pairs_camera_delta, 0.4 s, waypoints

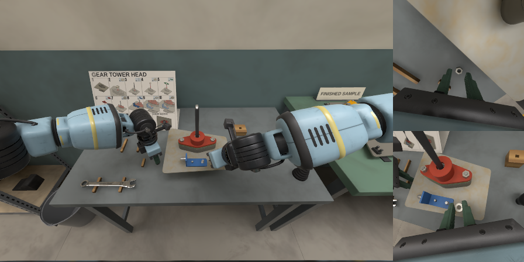R 69 88 528, -25 21 95, 91 -29 30, 18. L -175 115 636, 1 69 72, 50 62 -60, 31. Base. Head 0 46. Camera 1337, 0 -70 -72

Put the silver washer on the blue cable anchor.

R: position x=-35 y=+15 z=+3 rotation rx=+0.1 ry=-3.6 rz=-3.7 grip=-5 | L: position x=+0 y=+0 z=+0 | base forward=+0 left=+0 turn_left=+0.0
